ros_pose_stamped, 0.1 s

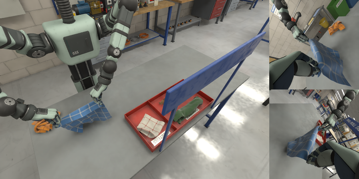R 436 -274 206, 9 0 -100, 19 98 1, 0, tips 13 30 106, 18 42 105, 4 41 107, -11 38 102. L 435 -54 206, 9 -1 -100, -16 99 -2, 0, tips 12 -37 104, 20 -46 107, 4 -33 103, -10 -38 102. Base. Camera 922 -155 770, -58 39 -72, 57 82 -1
right_pose: {position: {x: 0.4356, y: -0.2736, z: 0.2058}, orientation: {x: 0.093, y: 0.995, z: 0.003, w: 0.044}}
right_gripper: {position: 0.0000}
right_thumb: {thumb_x: 0.0133, thumb_y: 0.0301, thumb_z: 0.1060}
right_index: {index_x: 0.0176, index_y: 0.0416, index_z: 0.1053}
right_middle: {middle_x: 0.0044, middle_y: 0.0413, middle_z: 0.1067}
right_ring: {ring_x: -0.0108, ring_y: 0.0377, ring_z: 0.1020}
left_pose: {position: {x: 0.4346, y: -0.0544, z: 0.2061}, orientation: {x: -0.082, y: 0.996, z: -0.008, w: 0.045}}
left_gripper: {position: 0.0000}
left_thumb: {thumb_x: 0.0122, thumb_y: -0.0370, thumb_z: 0.1044}
left_index: {index_x: 0.0196, index_y: -0.0459, index_z: 0.1066}
left_middle: {middle_x: 0.0037, middle_y: -0.0332, middle_z: 0.1027}
left_ring: {ring_x: -0.0104, ring_y: -0.0379, ring_z: 0.1025}
base: {forward: 0.0000, left: 0.0000, turn_left: 0.000}

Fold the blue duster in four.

right_pose: {position: {x: 0.4384, y: -0.2752, z: 0.2209}, orientation: {x: 0.097, y: 0.994, z: -0.001, w: 0.052}}
right_thumb: {thumb_x: 0.0168, thumb_y: 0.0647, thumb_z: 0.0892}
right_index: {index_x: 0.0155, index_y: 0.0224, index_z: 0.0956}
right_middle: {middle_x: 0.0044, middle_y: 0.0290, middle_z: 0.0997}
right_ring: {ring_x: -0.0108, ring_y: 0.0377, ring_z: 0.1019}
left_pose: {position: {x: 0.4369, y: -0.0537, z: 0.2214}, orientation: {x: -0.086, y: 0.995, z: -0.009, w: 0.051}}
left_thumb: {thumb_x: 0.0167, thumb_y: -0.0652, thumb_z: 0.0889}
left_index: {index_x: 0.0153, index_y: -0.0243, index_z: 0.0964}
left_middle: {middle_x: 0.0040, middle_y: -0.0298, middle_z: 0.1003}
left_ring: {ring_x: -0.0104, ring_y: -0.0378, ring_z: 0.1025}
base: {forward: 0.0000, left: -0.0001, turn_left: 0.000}
